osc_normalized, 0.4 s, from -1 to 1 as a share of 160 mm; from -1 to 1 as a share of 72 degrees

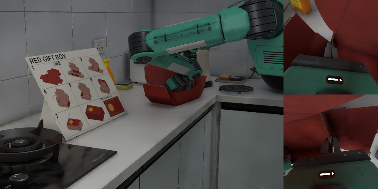R 566 -119 44, -3 1 -100, 6 -100 -1, 16. L 601 92 35, 75 20 -64, 25 -97 0, 2. Base. Camera -484 1497 400, 63 -75 -20, -77 -64 0

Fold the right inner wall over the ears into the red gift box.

[0.140, -0.105, 0.346, 0.080, -0.180, -0.013, 0.70, 0.000, 0.000, 0.000, 0.000, 0.000, 0.000, 1.00, 0.000, 0.000, 0.000]
